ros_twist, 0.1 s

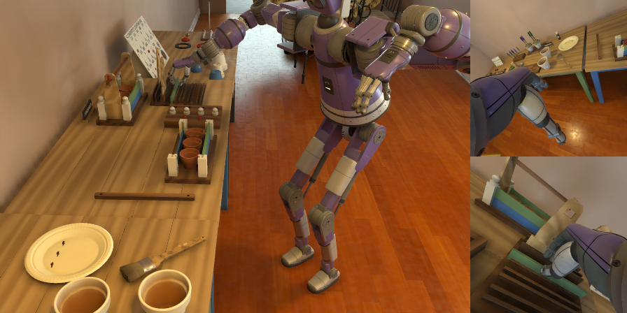R 373 -620 883, 24 -16 -96, 78 -55 29, 17, tips 15 31 125, 21 63 125, 4 63 125, -12 63 121. L 342 442 1192, 0 0 -100, -100 0 0, 96, tips 15 12 123, 21 -106 124, 4 -106 125, -13 -107 122. Base. Camera 1213 1106 1663, -48 -70 -53, -83 55 1

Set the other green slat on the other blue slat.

right_twist: {linear: {x: -0.008, y: -0.061, z: -0.048}, angular: {x: -0.01, y: -0.04, z: -0.01}}
right_gripper: {position: 0.017}
right_thumb: {thumb_x: 0.000, thumb_y: 0.000, thumb_z: 0.000}
right_index: {index_x: 0.000, index_y: 0.000, index_z: 0.000}
right_middle: {middle_x: 0.000, middle_y: 0.000, middle_z: 0.000}
right_ring: {ring_x: 0.000, ring_y: 0.000, ring_z: 0.000}
left_twist: {linear: {x: 0.000, y: 0.000, z: 0.000}, angular: {x: 0.00, y: 0.00, z: 0.00}}
left_gripper: {position: 0.096}
left_thumb: {thumb_x: 0.000, thumb_y: 0.000, thumb_z: 0.000}
left_index: {index_x: 0.000, index_y: 0.000, index_z: 0.000}
left_middle: {middle_x: 0.000, middle_y: 0.000, middle_z: 0.000}
left_ring: {ring_x: 0.000, ring_y: 0.000, ring_z: 0.000}
cmd_vel: {linear: {x: 0.000, y: 0.000}, angular: {z: 0.00}}
